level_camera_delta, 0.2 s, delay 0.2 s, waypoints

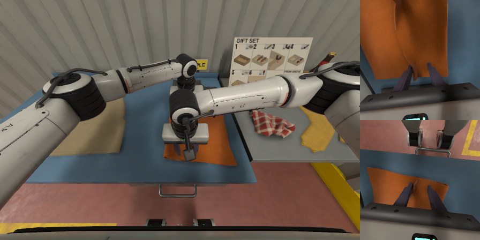R 26 436 218, 7 99 9, -100 7 5, 50. L 37 437 414, 7 99 8, -100 7 6, 50. Base. Head 0 49. Camera 1279, 0 75 66, 100 0 0

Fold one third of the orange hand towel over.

R495485500502500500501 L495485500500500499501 B500500499 E500500
